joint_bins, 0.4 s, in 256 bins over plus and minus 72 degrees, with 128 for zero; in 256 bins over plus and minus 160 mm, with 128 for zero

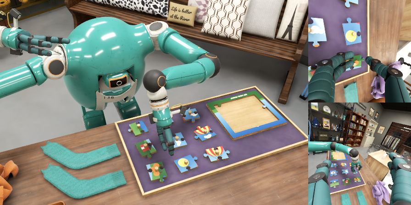R joints 44 88 51 118 -53 63 -107, 368 -236 439, 53 84 -12, 81 -46 36, 126, tips 0 -75 146, 12 74 147, -12 74 147. L joints 113 38 -58 90 -114 100 60, 603 11 102, 42 1 -91, 89 -20 41, 25, tips 0 22 146, 12 -21 146, -12 -21 146. Torso joints 376. Base. Camera 1183 -318 873, -68 33 -65, 44 90 -2

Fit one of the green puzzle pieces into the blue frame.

128 128 128 128 128 128 128 255 128 128 128 128 128 128 128 128 128 128 128 128 128 128 128 128 53 128 128 128 128 128 128 128 128 128 128 130 103 126
